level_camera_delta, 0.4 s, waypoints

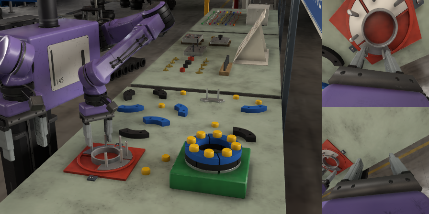R -307 414 817, 0 100 0, -62 0 -79, 76. L -195 544 1128, 0 100 0, -87 0 -50, 55. Base. Camera 595, 0 36 93, 100 0 0

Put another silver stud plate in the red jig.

R500500500500500500500 L500500500500500500515 B500500500
